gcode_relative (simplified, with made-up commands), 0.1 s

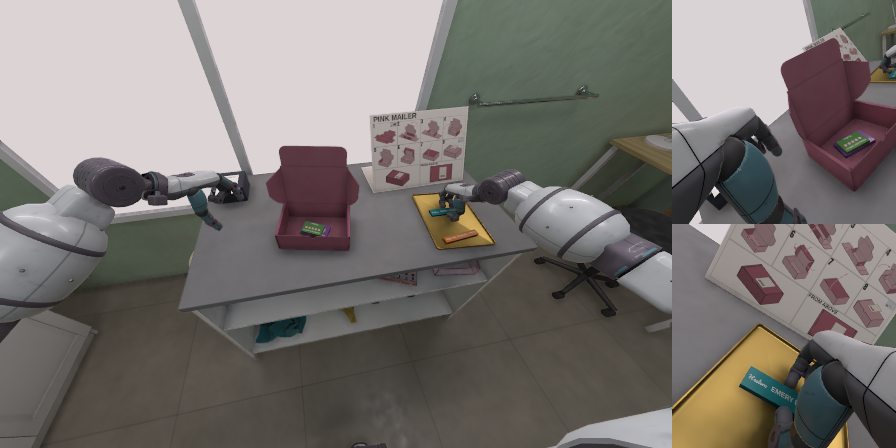R 754 -525 3, 1 2 -100, 100 1 1, 15, tips 24 33 133, 26 83 135, 9 54 93. L 700 234 177, 4 -27 -96, -86 49 -17, 59, tips 21 -4 154, 21 -112 155, 9 -54 93. Base. Head -8 49. Camera 204 -10 635, 65 -9 -75, -14 -99 0

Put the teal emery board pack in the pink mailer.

T1 G91 G1 X0.0 Y0.0 Z0.0 A0.0 B0.0 C0.0 S8.9
T1 M100 (thumb) 0.0 -3.8 0.1
T1 M100 (index) -1.5 7.5 0.1
T2 G91 G1 X0.0 Y0.0 Z0.0 A0.0 B0.0 C0.0 S58.9
